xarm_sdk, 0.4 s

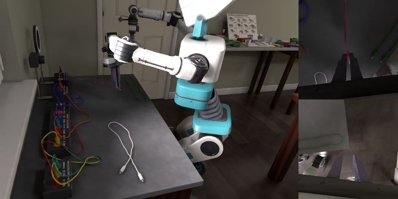R 539 -317 922, 0 -1 -100, 32 -95 1, 30. L 461 125 828, -15 6 -99, -36 -93 -1, 11. Base. Camera 22 1183 1370, 20 -86 -47, -96 -27 9
right.set_servo_cartesian([538.9, -317.1, 921.9, 179.5, 0.3, 18.6])
right.set_gripper_position(196)
left.set_servo_cartesian([461.4, 125.3, 827.8, -179.7, 9.3, -20.7])
left.set_gripper_position(71)
base.move(0.0, 0.0, 0.0)

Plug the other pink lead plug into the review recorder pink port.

right.set_servo_cartesian([538.8, -317.1, 921.8, 179.5, 0.3, 18.6])
left.set_servo_cartesian([505.5, 200.9, 872.5, -179.5, -11.1, -1.1])
left.set_gripper_position(2)
